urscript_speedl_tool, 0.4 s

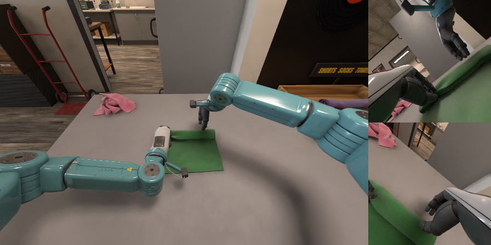R 76 409 428, -9 99 -14, -4 14 99, 26, tips 15 26 124, 21 68 126, 4 68 125. L -63 434 382, 6 74 67, 4 67 -74, 0, tips 16 -37 125, 22 -53 126, 7 -52 126. Base. Head 0 43. Camera 1284, 0 68 73, 100 0 0

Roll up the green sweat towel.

speedl(in_tool([-0.005, 0.003, 0.054, -0.03, -0.02, 0.04]), a=5) # right
rq_move(185) # right
set_thumb([0.000, 0.000, 0.000]) # right
set_index([0.000, 0.000, 0.000]) # right
set_middle([0.000, 0.000, 0.000]) # right
speedl(in_tool([0.000, 0.000, 0.000, 0.00, 0.00, 0.00]), a=5) # left
rq_move(255) # left
set_thumb([0.000, 0.000, 0.000]) # left
set_index([0.000, 0.000, 0.000]) # left
set_middle([0.000, 0.000, 0.000]) # left
set_base([0.000, 0.000, 0.000])
set_head([0.00, 0.00])
